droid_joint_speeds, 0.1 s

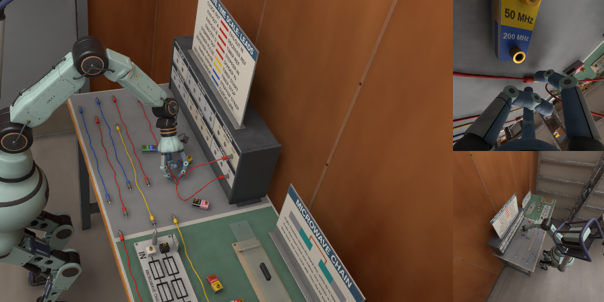R joints 3 27 101 -48 49 119, 486 -170 18, 3 -57 -82, 3 -82 57, 31, tips 0 29 102, 18 10 146, -18 10 146. Torso joints 218. Base. Camera -18 -1400 1418, 36 64 -68, 92 -36 16

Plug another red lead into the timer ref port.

[-0.01, 0.05, 0.01, -0.04, -0.03, 0.06, 0.78, 0.000, 0.000, 0.000, 0.000, 0.000, 0.000, 0.000, 0.000, 0.000, 0.000, 0.000, 0.000, 0.00]
